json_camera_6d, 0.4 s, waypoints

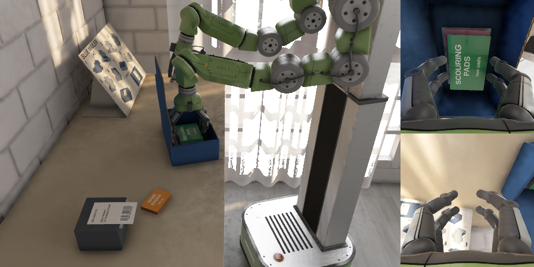R -99 -226 1467, -28 84 46, 24 53 -82, 34, tips 18 -25 146, 18 25 146, -18 25 147, -18 -24 147. L -42 -17 1287, 0 79 61, 98 -13 17, 80, tips 19 50 147, 18 -46 146, -18 -47 146, -18 49 146. Base. Camera 754, -2 -84 -55
{"right": {"position": [-0.099, -0.226, 1.467], "rotation": [0.929, 0.122, 0.350, 0.238, 0.526, -0.816], "gripper": 0.034, "thumb": [0.018, -0.025, 0.146], "index": [0.018, 0.025, 0.146], "middle": [-0.018, 0.025, 0.147], "ring": [-0.018, -0.024, 0.147]}, "left": {"position": [-0.042, -0.017, 1.287], "rotation": [-0.214, -0.594, 0.776, 0.977, -0.131, 0.169], "gripper": 0.080, "thumb": [0.019, 0.050, 0.147], "index": [0.018, -0.046, 0.146], "middle": [-0.018, -0.047, 0.146], "ring": [-0.018, 0.049, 0.146]}, "base": [0.000, 0.000, 0.000]}

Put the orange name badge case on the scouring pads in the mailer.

{"right": {"position": [-0.098, -0.227, 1.468], "rotation": [0.927, 0.127, 0.353, 0.238, 0.528, -0.816], "gripper": 0.034, "thumb": [0.018, -0.025, 0.146], "index": [0.018, 0.025, 0.146], "middle": [-0.018, 0.025, 0.146], "ring": [-0.018, -0.025, 0.146]}, "left": {"position": [-0.009, -0.022, 1.208], "rotation": [-0.216, -0.595, 0.774, 0.976, -0.135, 0.169], "gripper": 0.087, "thumb": [0.019, 0.052, 0.147], "index": [0.018, -0.051, 0.146], "middle": [-0.018, -0.051, 0.147], "ring": [-0.018, 0.051, 0.146]}, "base": [0.000, 0.000, 0.001]}
